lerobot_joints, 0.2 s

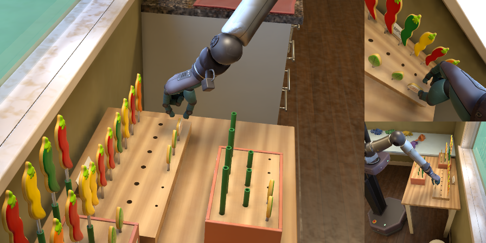R joints 7 63 25 92 60 -24 -79, 638 108 122, 2 -12 -99, 99 16 0, 11, tips 15 29 124, 16 66 125, 6 43 74, -10 40 66, -21 39 59. Torso joints 820. Base. Camera 250 1181 863, 28 -78 -56, -94 -34 2
{"j1.pos": 6.5, "j2.pos": 62.8, "j3.pos": 25.5, "j4.pos": 91.6, "j5.pos": 59.9, "j6.pos": -24.3, "j7.pos": -78.9, "grip.pos": 11, "thumb_x.pos": 15.1, "thumb_y.pos": 28.6, "thumb_z.pos": 124.3, "index_x.pos": 15.5, "index_y.pos": 65.5, "index_z.pos": 125.4, "middle_x.pos": 6.0, "middle_y.pos": 43.4, "middle_z.pos": 74.2, "ring_x.pos": -10.2, "ring_y.pos": 39.8, "ring_z.pos": 65.6, "little_x.pos": -21.2, "little_y.pos": 39.1, "little_z.pos": 59.3, "t1.pos": 820.4, "forward.pos": 0.0, "left.pos": 0.0, "turn_left.pos": 0.0}

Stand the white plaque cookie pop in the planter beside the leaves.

{"j1.pos": 6.6, "j2.pos": 63.5, "j3.pos": 25.5, "j4.pos": 91.2, "j5.pos": 59.2, "j6.pos": -24.5, "j7.pos": -78.5, "grip.pos": 12, "thumb_x.pos": 15.1, "thumb_y.pos": 28.3, "thumb_z.pos": 124.8, "index_x.pos": 15.4, "index_y.pos": 65.3, "index_z.pos": 125.3, "middle_x.pos": 5.7, "middle_y.pos": 43.6, "middle_z.pos": 73.8, "ring_x.pos": -10.2, "ring_y.pos": 39.8, "ring_z.pos": 65.6, "little_x.pos": -21.6, "little_y.pos": 38.9, "little_z.pos": 59.4, "t1.pos": 820.3, "forward.pos": 0.1, "left.pos": 0.2, "turn_left.pos": 0.0}
